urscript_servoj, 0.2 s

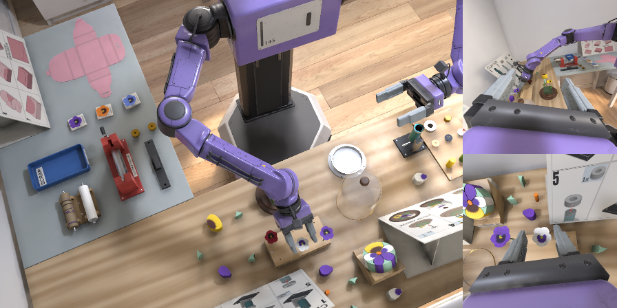R joints 90 38 78 83 46 57 35, 700 -176 906, 62 9 -78, 15 -99 0, 54. L joints 146 50 20 105 59 -71 62, 501 138 1140, 7 -100 -7, -94 -4 -34, 94. Torso joints 731. Base. Camera 1009 -376 2332, -41 6 -91, 32 94 -8
servoj([1.5628, 0.6673, 1.3620, 1.4426, 0.8094, 0.9889, 0.6089]) # right
rq_move(107) # right
servoj([2.5423, 0.8725, 0.3476, 1.8339, 1.0343, -1.2422, 1.0797]) # left
rq_move(0) # left
set_torso([0.731])
set_base([0.000, 0.000, 0.0000])

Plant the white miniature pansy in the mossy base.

servoj([1.5497, 0.6587, 1.3604, 1.4273, 0.7990, 0.9720, 0.6198]) # right
servoj([2.5416, 0.8728, 0.3478, 1.8332, 1.0344, -1.2438, 1.0802]) # left
